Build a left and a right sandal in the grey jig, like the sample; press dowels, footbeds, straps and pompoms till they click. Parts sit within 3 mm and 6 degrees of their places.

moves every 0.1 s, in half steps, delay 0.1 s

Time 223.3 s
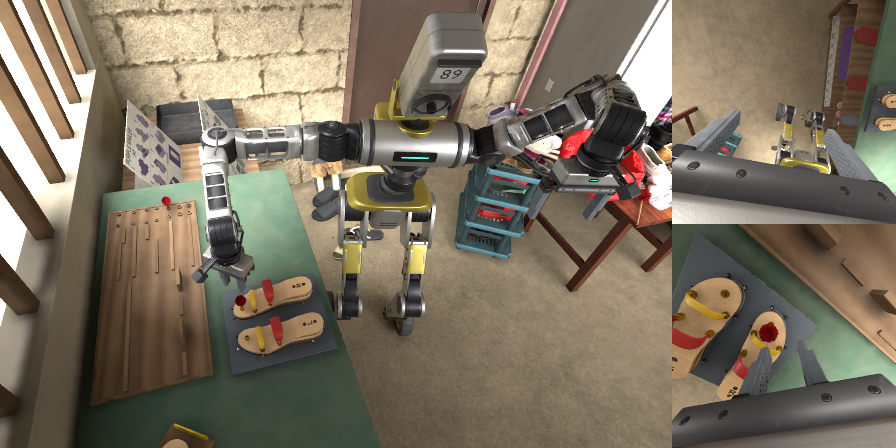C546 R448723406501600504407499538035e434663472 L625642400500600500400500495110e657606461

R434498583e498518596 Le497504501
R434504585e506518589
R434508585500500500500e511514587
R434510585499500502500e516510583
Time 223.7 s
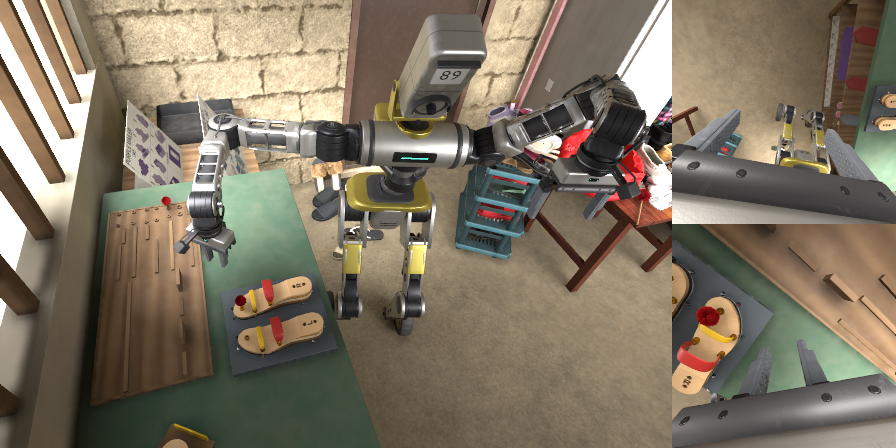C546 R433722424500600502407499538035e434667493 L625642400500600500400500495110e657607461

R432508584497500501500e520510578
R432508584e522508570
R433508582e524510562
R434508583499502502500
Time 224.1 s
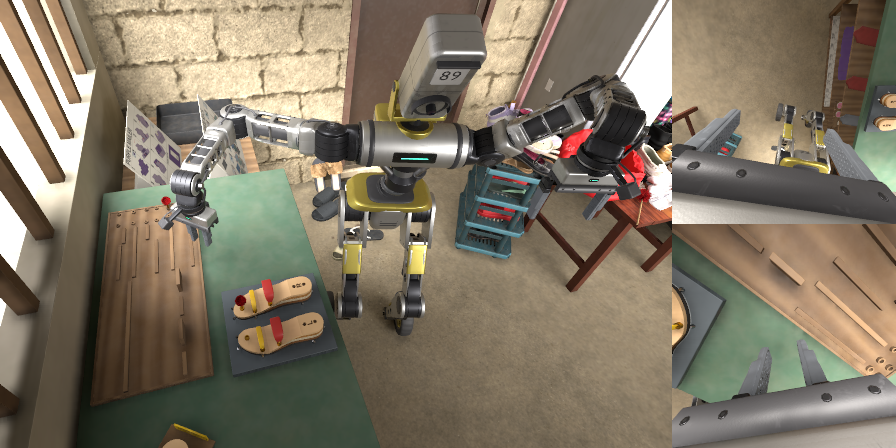C546 R418724443500600501407500538035e438669510 L625642400500600500400500495110e657607461

R434508585
R432508584499500502500
R433508582497500501500e519506532
R434508585e518510527
